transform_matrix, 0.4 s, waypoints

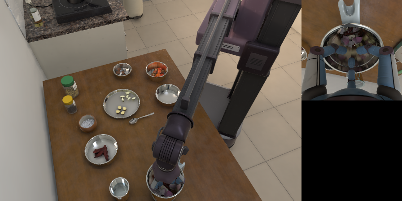R 32 914 913, 0 0 -100, -61 79 0, 27, tips 0 -22 132, 19 10 132, -19 10 132. Camera -46 1189 1756, 26 -55 -80, -91 -41 -1
matrix: -0.795 -0.607 0.000 0.032 -0.607 0.795 0.004 0.914 -0.003 0.003 -1.000 0.913; gripper: 0.027; thumb: 0.000 -0.022 0.132; index: 0.019 0.010 0.132; middle: -0.019 0.010 0.132

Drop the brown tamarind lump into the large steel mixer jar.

matrix: -0.795 -0.607 0.000 0.032 -0.607 0.795 0.004 0.914 -0.003 0.003 -1.000 0.926; gripper: 0.029; index: 0.020 0.011 0.132; middle: -0.019 0.011 0.132
